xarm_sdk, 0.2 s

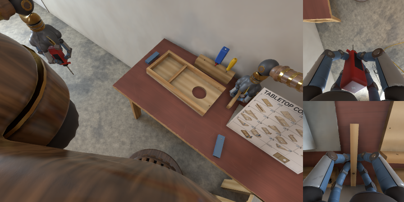R 746 -306 33, 0 0 -100, 88 47 0, 25, tips 0 -22 178, 23 2 177, 2 22 178, -21 -2 178. L 398 695 288, -2 4 -100, -89 -46 0, 35, tips 0 27 176, 27 -5 175, -6 -28 176, -27 5 176. Base. Camera 93 28 876, 41 18 -90, 41 -91 0
right.set_servo_cartesian([745.6, -306.3, 32.9, -180.0, 0.1, 117.8])
right.set_gripper_position(109)
right.move_thumb(0.0, -22.5, 177.7)
right.move_index(22.7, 2.3, 177.3)
right.move_middle(2.3, 22.1, 177.6)
right.move_ring(-20.7, -2.2, 177.8)
left.set_servo_cartesian([397.8, 695.3, 288.3, -179.7, 2.7, -62.6])
left.set_gripper_position(153)
left.move_thumb(0.0, 26.8, 175.8)
left.move_index(27.4, -4.5, 174.6)
left.move_middle(-6.3, -27.9, 175.7)
left.move_ring(-27.5, 5.1, 176.0)
base.move(0.0, 0.0, 0.0)

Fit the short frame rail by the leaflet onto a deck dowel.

right.set_servo_cartesian([745.8, -305.9, 51.1, -180.0, 0.1, 117.8])
right.set_gripper_position(45)
right.move_thumb(0.0, -14.9, 173.8)
right.move_index(11.7, -4.7, 172.3)
right.move_middle(-3.7, 11.1, 171.6)
right.move_ring(-9.7, 3.7, 171.8)
left.set_servo_cartesian([397.8, 695.2, 289.3, -179.7, 2.7, -62.6])
left.set_gripper_position(87)
left.move_thumb(3.0, 3.8, 161.8)
left.move_index(-10.6, 1.4, 146.7)
left.move_middle(12.6, -3.7, 161.5)
left.move_ring(-19.5, 8.0, 172.7)
base.move(-0.1, 0.0, 0.0)
